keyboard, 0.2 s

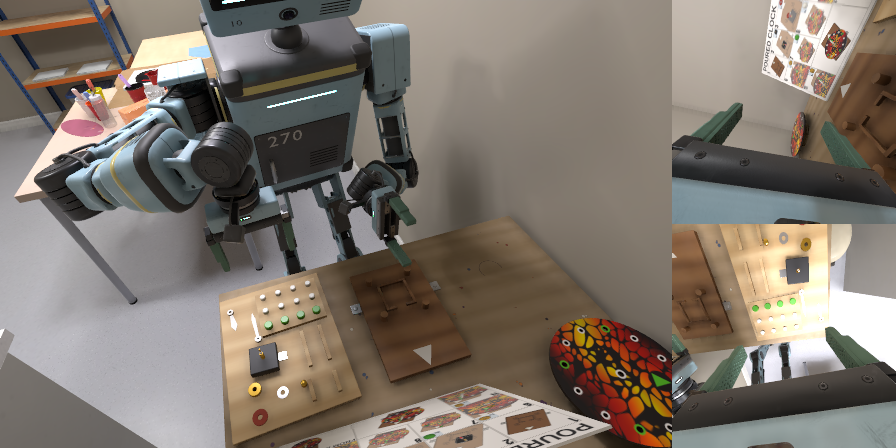R -178 462 419, 0 100 0, -93 0 -36, 110. L 103 526 487, 35 -2 -94, -1 100 -2, 110. Base. Camera 685, -5 69 72, 100 8 0

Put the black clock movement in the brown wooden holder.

B 1 1 0.9
